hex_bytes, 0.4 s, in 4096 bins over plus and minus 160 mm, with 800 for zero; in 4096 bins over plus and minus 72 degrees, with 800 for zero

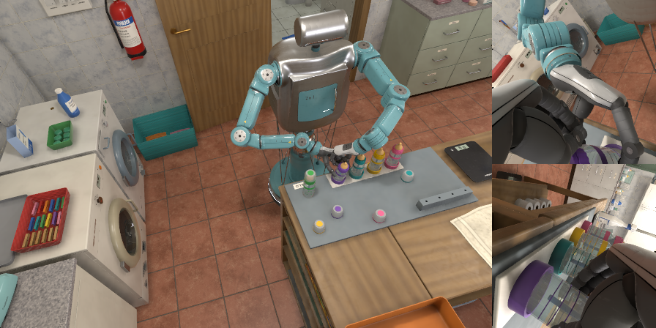R 322 1125 866, 36 47 -81, 91 1 42, 43, tips 14 17 124, 18 75 125, 3 75 126. L 317 1073 875, -1 100 2, 96 2 -28, 0, tips 16 -52 117, 21 -56 124, 4 -55 123. Base. Camera 2063, -7 76 64, 100 9 0

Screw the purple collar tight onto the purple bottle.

800800800800800800B498008008008008008008008008008F87D37E1800800800D2D7BCA1290D81E6838C0801732863800800800
